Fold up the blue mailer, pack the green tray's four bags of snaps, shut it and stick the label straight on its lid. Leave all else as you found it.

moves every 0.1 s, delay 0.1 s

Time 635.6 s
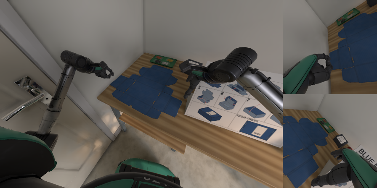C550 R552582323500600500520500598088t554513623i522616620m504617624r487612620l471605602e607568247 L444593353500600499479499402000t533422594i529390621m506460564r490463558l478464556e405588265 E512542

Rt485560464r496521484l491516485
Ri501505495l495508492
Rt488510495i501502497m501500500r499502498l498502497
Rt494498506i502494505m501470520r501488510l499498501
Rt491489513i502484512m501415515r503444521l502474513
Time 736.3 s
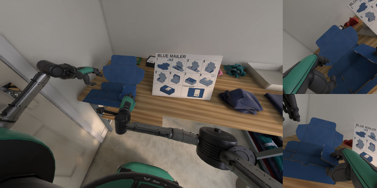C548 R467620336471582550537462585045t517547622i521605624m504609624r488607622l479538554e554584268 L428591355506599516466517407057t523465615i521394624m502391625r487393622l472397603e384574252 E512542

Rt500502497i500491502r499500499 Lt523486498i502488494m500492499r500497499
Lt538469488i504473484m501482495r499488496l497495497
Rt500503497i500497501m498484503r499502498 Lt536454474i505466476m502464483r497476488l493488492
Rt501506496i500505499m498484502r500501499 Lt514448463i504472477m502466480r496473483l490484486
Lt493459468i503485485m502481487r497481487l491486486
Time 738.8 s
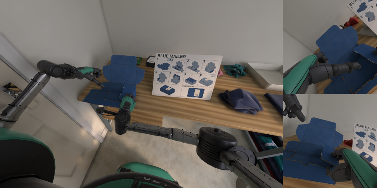C548 R467619336471582550537462585048t517547622i520611622m503609625r487607621l479538554e554584268 L428591355506599516466517407052t596485596i523419605m505416611r487421606l469431591e384574252 E512542

Ri501495503m498481502 Lt490530495
Rm498480502r500499500 Lt490518499
Rm499480502 Lt489508505
L498500512t489504507
R500510500m500480502r501499500 L494500531t486504508
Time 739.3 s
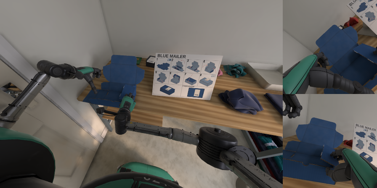C548 R467619336471582550537461585046t517547622i521606624m504608625r487607622l479538554e554584268 L428591355506599516466517407094t582527594i523419605m505416611r487421606l468431591e384574252 E512542

R500511500t500501499 L491499547499500500500t482505508
Rt500503498i501499501 L490500552t480505507
Rt500504497m498481502r499500500 L490500553499500500500t479504506
Rt499504497m497481502 L490500552t477503506
Rt500505496m496481502r498500501 L493499551500500501500t473500506
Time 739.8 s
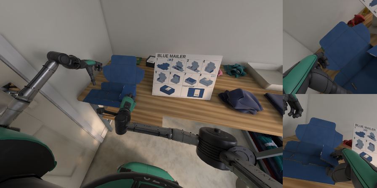C548 R467620336471581550537461584045t517547621i521606624m505608625r488607621l479538554e554584268 L424591373506599514466515407096t558531607i523419605m505416611r487421606l469431591e388570271 E512542

Rt500506496m496481502r498500501 L497499549500501501500t472500504
Rt502507495m496481502 L502499547t479500501
Rt503507496m496481502r499498501 L505500545
L507505539
L506512530
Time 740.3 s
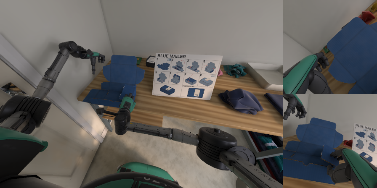C548 R467620336471581550537461584040t517552617i521606624m504609624r486608622l479538554e554584268 L423590400505599512465513407096t518531614i523419605m505416611r487421606l469431591e404565292 E512542

Rt499492507i499501500m501495502r502498499 L504519521
Rt499490508m501492503r503498499 L503524515
Rt499488508m501489503r504498499 L501525508
Rt499494503m500485504r502496500 L498522498
Rt500502499m498484504r500495501 L496520490
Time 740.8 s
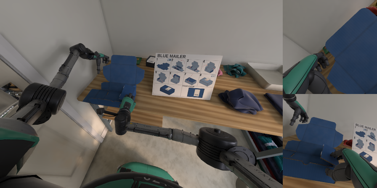C548 R467620336471582550537461584050t517543624i521606624m506610624r489608620l479538554e554584268 L425599410505599513465514407096t517531614i523419605m505416611r487421606l469431591e414561300 E512542

Rt500505497m496483503r497496502 L495519487
Ri500501500m495481502r495497503 L494514487496502500500
Rt500502498m494480502r495496503 L494504487490506501500
Rt500501499m495480502r496497503 L493495487486510502500
Rm496480502r497499502 L493493487485511503500
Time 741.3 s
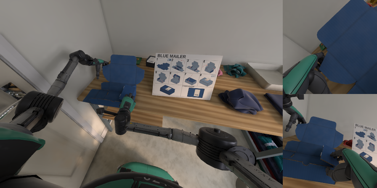C548 R467620336471581551537461584046t517547622i521606624m503608625r486606622l479538554e554584268 L423606403505600507461509408096t517531614i523419605m505416611r487421606l469431591e411565296 E512542

Rm498480501r500500501 L494492485485510503500
Rm499481501r502501499 L494492481487509504500
Rm500480501r504504497 L494493478488508505500
Rm501481501r505507495 L493495476489507505500
Rm501481502r504506495 L493496475491506505500
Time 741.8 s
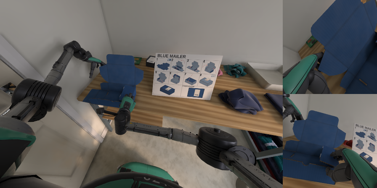C548 R467620336472582550537461584045t517547622i521606624m503607625r487608622l479538554e554584268 L419602393497599483446484417096t517531614i523419605m505416611r487421606l469431591e412557300 E512542

Rt500503498m501482502r500499499 L493498474494505504500
Rt500505496m500483502r498495502 L493500474495505503500
Rm499484503r497495503 L493502474495505503500
Rt500506496m498484503 L495502480496504502500
Rt501508495m497484503r499498502 L498502490
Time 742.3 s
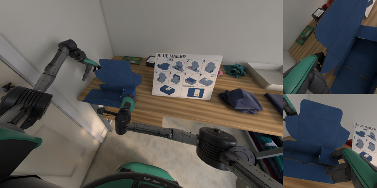C548 R468620336471582550538462584043t517549619i521606624m505607625r489609620l479538554e554584268 L415600379487596473440471425096t517531614i523419605m505416611r487421606l469431591e404561294 E512542

L500501498498501500500
Rt501496504m498498500
Rt502495505m498497500r499494502
Rt503495505m497495500r499492502
Rm496493501r499489502
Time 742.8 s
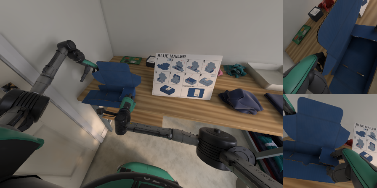C548 R467620336471582550537462585045t517548621i521606624m505609624r488610621l479538554e554584268 L415600376486595471439469427096t517531614i523419605m505416611r487421606l469431591e403561293 E512542

Rt499500500m495491502r500488502
Rm495489503r500487502
R501509500496499500500t497502497m495488504r501487503
R501510499495499497500t497501497m495489504
R501511499494498495500t496500498m496489504r502488504
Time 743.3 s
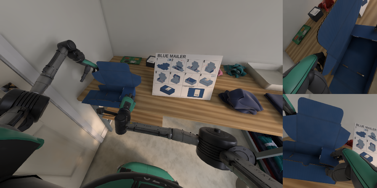C548 R467620336472582550536461585046t517546623i521606624m504607625r487606621l479538554e554584268 L415600376486595471439469427096t517531614i523419605m505416611r487421606l469431591e403561293 E512542

R501512499494498495500t499502498r502490504 L499501501
R501512500494499497500t501501500m497489501r502492503 L497496507
R500512500t502501501m497489500r502494502 L494491514501500500500
Rm498492499r502495501 L490481515504498499500
Rt501500501m498493499r502496500 L488473510508495498500
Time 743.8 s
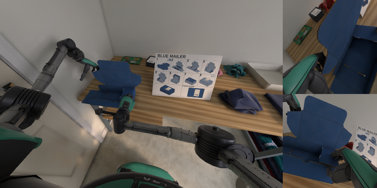C548 R468621336478585548531460586044t515547620i521606624m504607626r488606623l479538554e553583269 L414598378486595472439469427096t517531614i523419605m505416611r487421606l469431591e404559295 E512542

Rm498491499r502497499 L486467504512493497500
Rm498490500r501498499 L486467497513492497500
Rm497487502r500496500 L495474482512495496500
Rm497487504r499495501 L507483465509498495500e463510455
Rm496490505r499494503 L516491455507500495500
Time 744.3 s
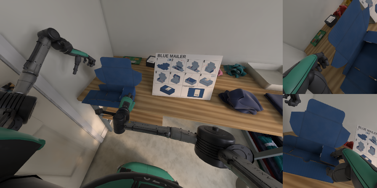C548 R468621336478585547531460586045t516547621i521606624m504609623r488608620l479538554e553583269 L408584380492599487446485417096t517531614i523419605m505416611r487421606l469431591e395560287 E512542

Rm496492505r499493504 L520493453506500495500
Rm497491505r500492505 L528498461505505496500
Rm498488504 L535503471504511498500
Rm499485502r502490504 L542508483503515500500
Rm500486501r503489502 L545510490502517501500
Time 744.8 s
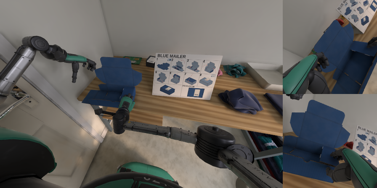C548 R467620336478585548531460586045t516547621i521606624m503609627r487608623l479538554e553583270 L421580358499600502440501420096t517531614i523419605m505416611r487421606l469431591e382563266 E512542

Rm500488500r503495500 L547510492502518501500
Rm499491500r502500498 L546510492503518501500
Rm498491499r500502497 L532507495502513500500
Rm497489500r498501498 L513503499
Rm497486501r497499499
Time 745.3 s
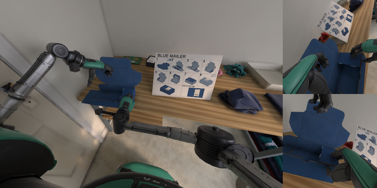C548 R468621335479585547531460586045t516547621i521606624m505609624r489608621l479538554e552583269 L443584352498600508420503440096t517531614i523419605m505416611r487421606l469431591e386567269 E512542

Rm496484503r497496502
Rm496486504r498495504
Rm497488504r499492505 L500501501
Rm498488504r501492505 Lt502500500i500500501l498500500
Rm499487504r502490504 Lt501497502i500496509m500498503r500500501
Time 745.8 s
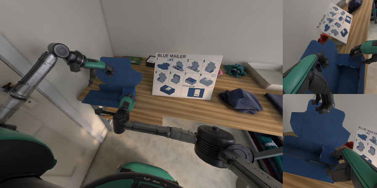C548 R467621336478585547531460586045t516547621i521606624m503609625r486608622l479538554e553583269 L444584352499600508419503441096t517531614i523419605m505416611r487421606l469431591e386567269 E512542

Rm499485503r504489503 Lt500491505i499485517m500494507r500495507l501497505
Rm500484502r504492501 Lt499486507i499476515m500488510r500485513l501488512
Rm500483501r503497499 Lt497485507i498481508m499482511r501478513l503475513
Rm499485501r502501498 Li499493502m499488506r501482507l503469505
Rm498486500r500501497 Ll503480499
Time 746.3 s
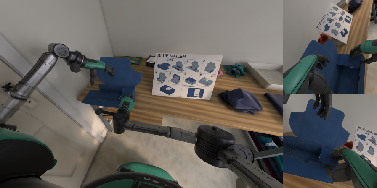C548 R468620336479585548531460586044t516547621i521606624m505607626r489606623l479538554e552583269 L444584352499600508419503441096t518520620i522397623m505405620r487410617l468422601e386567269 E512542

Rt501500500m497485500r498500498 Li500501501m500497501r500495500l503494498
Rm496484501r496498500 Li500499500l502499499
R500508500m496482502r496497502 L503501501500502500500t500496501i500509501m500507500r500506500l501503501
R500507500m496484503r497494504 L510501500500505500500t500490501i500516501m500512500r500513500l500506503
R501506499t500501499m496486504r499492505 L516502499501507500500t500486501i500514501m500512500r500512500l500510504
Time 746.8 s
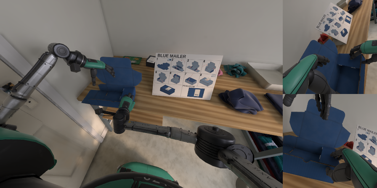C548 R468621336478585547531460586045t517547622i521606624m503608624r486608620l479538554e553583269 L444584352499600508419503442096t515511623i521397625m504396625r488396621l473401605e386567269 E512542

R501507499t500504497m498487504r501492505 L519502499501508501500t500487500i500512500m500512500r500512500l500512503
Rt500502499m499486504r504492504 L520502499501509501500t499488500i500512500m500512500r500513500l500510501
Rt500500501m501485502r505492502 L519501500500509500500t499487500i500511500m500512500r500512500l500511500
Rt500501500m501485501r506494500 L519502500500508500500t500488500i500512500m500512500r500512500l499511500
Rm501487500r505501498 L519502500500508500500t500489500i500510500m500512500r500512500l500505500
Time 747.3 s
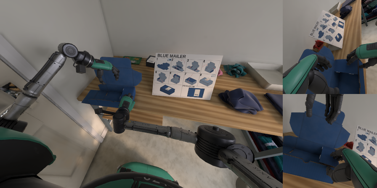C548 R468620336478585547531460586043t517549620i521606624m503607627r487607623l479538554e553583269 L452585351499600509412503453061t515493624i521418625m504415625r488416621l473417609e390569274 E512542

Rt501503498m500489500r503504496 L519502499501509500500t500490500i500505500m500505500r500505500l500505500
Rt500504496m499489500r500504496 L518502499501509500500t500497500i500503500m500505500r500505500
Rt500504496m498487500r496502497 L518502499500508500500t500497500m500503500r500502500
R500507500497499501500 L519502499500508500500t500498500i500503500m500501500
L520502499501509500500t501485497i500508498m500504499
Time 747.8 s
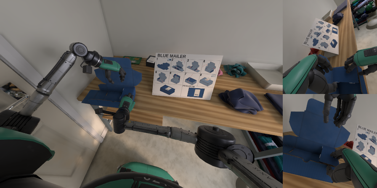C548 R468621335478586547532461586042t518550619i521606624m505609624r491610619l479538554e553583269 L462585351500599510406503467036t515479624i521429625m504428625r488428622l473427609e396571279 E512542

R500506500 L520502499501509500500t500499500i500501500m500501500
L518507501500510500500t500502500i500497500
L515520506500512499500
L513531511500515498500
L512536513500516498500
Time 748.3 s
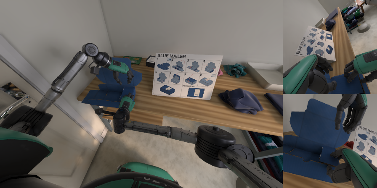C548 R468621335478586547531461587042t517551618i521606624m504609623r487610618l479538554e553583269 L473589351502599511401503486030t515476624i521431625m504430625r488429621l473427609e402573284 E512542

L512536513500516499500
L513536512500516499500
L511533510501514498500
L506527507501508499500
L501522504
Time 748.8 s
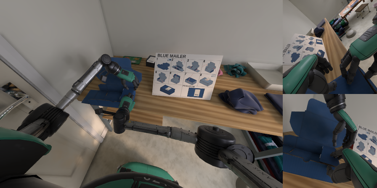C548 R467621335478586547531461587042t517551618i521606624m504609623r487610618l479538554e553583269 L480607356508599509401507514031t515476624i521430625m504430625r488429621l473427609e413577288 E512542

L498520503
L498519502
L498517502
L498517502
Rt500495505m499502502r500493505 L498517502t500501501
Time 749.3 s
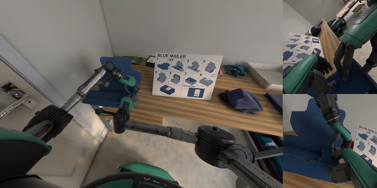C548 R467621335478586546531461587039t517551617i521606624m505604624r487611618l479538554e553583269 L480617358508599509402507516030t515475624i521430625m504430625r488429621l473427609e415579288 E512542

Rt500494507m499504502 L499517502t500501501
Rt500493506m499508500r500493505 L499517502
Rt500497502m500504500r499492505 L499517502
Rt500501499m501502499r499489505 L499515502
Rr499485505 L500514502
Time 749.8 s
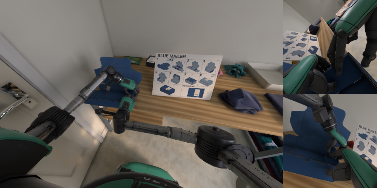C548 R468621335478586546531462587047t517545624i521606624m503607626r488612620l479538554e553583269 L479625359508599510402506516033t515478625i521430625m504430625r488429621l473427609e417581288 E512542

Rm500499499r499482504 L500514502t500498500
Rt499501499m500499500r499484504 L500513502
Rr499486503
Rr499488502 Lt501497500
Rr499489502
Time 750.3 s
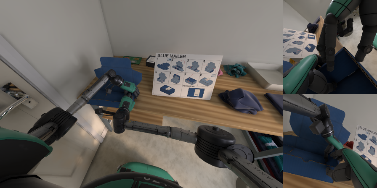C548 R468621335479586546531461587044t517547622i521606624m504606625r487609622l479538554e553583269 L479631359508599509402506516033t515478625i521430625m504430625r488429621l473427609e418582287 E512542

hold
R501505500r500487502 Li500503500m500504500r500504500l500504500
R503501500496500500500r500485503 Li500504500m500505500r500505500l500505500
R505498501496499498500r501484503e504494504 Lt500499499m500505500r500505500l500505500
R506495501496499497500r500484504 L501500500i500504500m500502500r500505500l500505500
R506494501497500496500t501503498r500488503 L502500500m500500499r499500500l500505500
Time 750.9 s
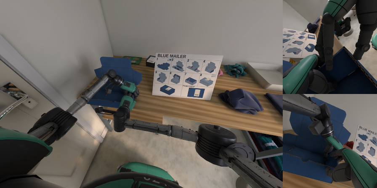C548 R469620335481588544529462588045t516546622i521606624m504606625r488602622l479538554e553582270 L479631359508599509402507516028t515477625i521433625m504434626r488434622l472433609e418582287 E512542

R506493501497500496500t502504497r499498502 L503500500t500499500i500504500r500499500l500505500
R505493501498500497500r499509499 L503500500t500499500i500499500m500501500r500501500l500501500
R503495501t501505496r499515497 Lt501484496i500506498m500504499r500502499l501501500
Rt500507495r500509497 L502500499t503467489i499515495m500509497r500504499l501503499
Rt500508495 L503500499t506456479i499523490m501512495r501506498
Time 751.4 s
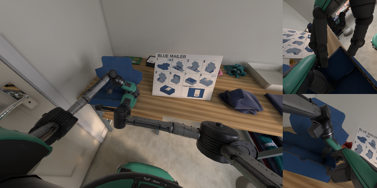C548 R471618336485590541527464589041t518550619i521606624m504606625r487607623l479538554e555580271 L480631359508599509402507516020t515471623i521437625m504436624r487436621l472436609e419582287 E512542

Rt499507497 L503500499t505468484i499521490m501511495
Rt499504499 Lt504474486i499522490m501512495r500504499
Rt499500502 Lt504473486i499523490m500513495
Rt499496504r500499500 Li499524489m500513495
Rt500493505 Lt504470485i499525489m500514495r500503499
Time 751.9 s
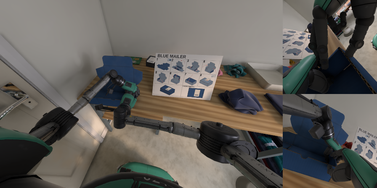C548 R471617336485590541527464589038t517554618i521606624m504606625r487607622l479538554e555580271 L481631359508599509402507516003t515460621i521442624m504442623r488440620l473439608e419582287 E512542

Rt500491505 Lt504469483i499525488m501515494
Rt501492503
hold
Rt501500499
Rt500503499
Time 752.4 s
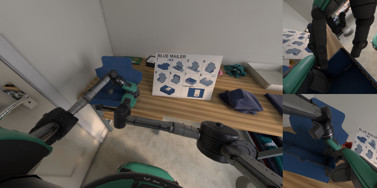C548 R471618336485590541527464589049t517543623i521606624m504606625r487606622l479538554e555580271 L481631359508599509402507516003t515461622i520443624m506443624r488442620l473439608e419582287 E512542

Rt499504498
Rt498508497
Rt499512494
R501499499t499513493 L499500499
R501499499t500511494 L499500499
